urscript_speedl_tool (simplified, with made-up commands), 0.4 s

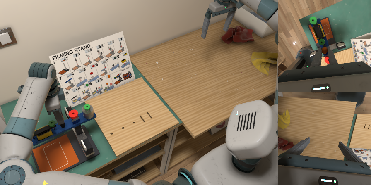R 400 775 1062, 0 100 0, -90 0 -44, 128. L -304 856 580, 0 100 0, -34 0 94, 24. Camera 1123, 1 76 64, 100 -2 0

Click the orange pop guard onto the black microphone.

right: speedl(in_tool([0.000, 0.000, 0.000, 0.00, 0.00, 0.00]), a=5)
right: rq_move(0)
left: speedl(in_tool([-0.001, -0.002, 0.008, 0.00, 0.00, 0.00]), a=5)
left: rq_move(252)
